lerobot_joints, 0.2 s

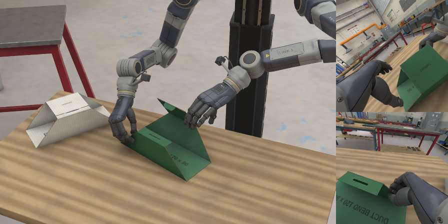R joints 99 23 -84 102 37 -59 26, 484 -309 50, 23 44 -87, 89 -46 0, 0, tips 15 42 124, 21 55 124, 3 55 125, -12 56 121, -28 55 109. L joints 22 84 -111 104 16 -41 88, 479 -86 150, 23 -29 -93, -74 57 -37, 89, tips 15 5 124, 21 -99 125, 4 -99 125, -12 -99 122, -28 -99 105. Torso joints 592. Base. Camera 1753 166 1071, -80 -22 -56, -25 97 -2
{"right_j1.pos": 98.7, "right_j2.pos": 23.2, "right_j3.pos": -84.3, "right_j4.pos": 102.0, "right_j5.pos": 36.8, "right_j6.pos": -58.6, "right_j7.pos": 26.0, "right_grip.pos": 0, "right_thumb_x.pos": 15.2, "right_thumb_y.pos": 42.5, "right_thumb_z.pos": 123.6, "right_index_x.pos": 20.8, "right_index_y.pos": 55.4, "right_index_z.pos": 123.7, "right_middle_x.pos": 3.1, "right_middle_y.pos": 54.6, "right_middle_z.pos": 125.2, "right_ring_x.pos": -12.5, "right_ring_y.pos": 55.6, "right_ring_z.pos": 120.9, "right_little_x.pos": -28.0, "right_little_y.pos": 54.5, "right_little_z.pos": 109.3, "left_j1.pos": 21.7, "left_j2.pos": 84.5, "left_j3.pos": -110.6, "left_j4.pos": 104.3, "left_j5.pos": 15.8, "left_j6.pos": -40.9, "left_j7.pos": 87.8, "left_grip.pos": 92, "left_thumb_x.pos": 14.7, "left_thumb_y.pos": 5.1, "left_thumb_z.pos": 124.1, "left_index_x.pos": 20.7, "left_index_y.pos": -98.7, "left_index_z.pos": 125.3, "left_middle_x.pos": 3.7, "left_middle_y.pos": -98.7, "left_middle_z.pos": 125.3, "left_ring_x.pos": -12.4, "left_ring_y.pos": -99.4, "left_ring_z.pos": 121.7, "left_little_x.pos": -28.2, "left_little_y.pos": -98.9, "left_little_z.pos": 104.7, "t1.pos": 591.8, "forward.pos": 0.0, "left.pos": 0.0, "turn_left.pos": 0.0}

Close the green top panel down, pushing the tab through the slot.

{"right_j1.pos": 98.8, "right_j2.pos": 22.9, "right_j3.pos": -84.5, "right_j4.pos": 101.6, "right_j5.pos": 36.5, "right_j6.pos": -58.4, "right_j7.pos": 25.9, "right_grip.pos": 0, "right_thumb_x.pos": 16.2, "right_thumb_y.pos": 52.3, "right_thumb_z.pos": 120.0, "right_index_x.pos": 20.4, "right_index_y.pos": 52.5, "right_index_z.pos": 122.2, "right_middle_x.pos": 4.0, "right_middle_y.pos": 46.5, "right_middle_z.pos": 121.5, "right_ring_x.pos": -12.1, "right_ring_y.pos": 55.1, "right_ring_z.pos": 120.6, "right_little_x.pos": -27.8, "right_little_y.pos": 53.8, "right_little_z.pos": 109.2, "left_j1.pos": 22.3, "left_j2.pos": 76.1, "left_j3.pos": -108.7, "left_j4.pos": 105.0, "left_j5.pos": 2.3, "left_j6.pos": -42.4, "left_j7.pos": 91.3, "left_grip.pos": 92, "left_thumb_x.pos": 14.3, "left_thumb_y.pos": 5.2, "left_thumb_z.pos": 124.1, "left_index_x.pos": 20.8, "left_index_y.pos": -98.8, "left_index_z.pos": 125.3, "left_middle_x.pos": 3.6, "left_middle_y.pos": -98.3, "left_middle_z.pos": 125.3, "left_ring_x.pos": -12.5, "left_ring_y.pos": -99.2, "left_ring_z.pos": 121.7, "left_little_x.pos": -28.2, "left_little_y.pos": -99.0, "left_little_z.pos": 104.6, "t1.pos": 593.0, "forward.pos": 0.1, "left.pos": 0.1, "turn_left.pos": 0.0}
